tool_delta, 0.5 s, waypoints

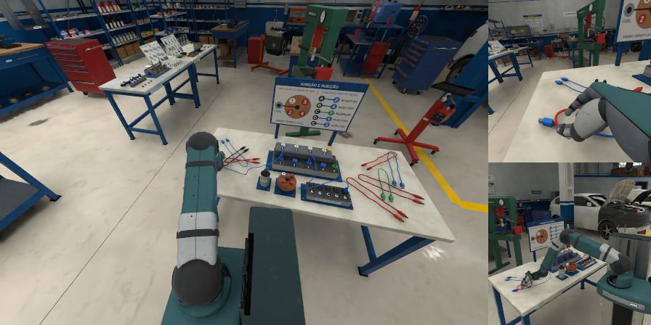R -196 775 813, -55 71 44, 63 0 78, 11, tips 15 28 125, 16 65 125, 6 43 74. Base. Head -85 45. Camera 1628, 0 71 71, 100 0 0

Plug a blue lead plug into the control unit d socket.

R515508554506491493501t500500500i500500499m500500500 B500500500 E499500
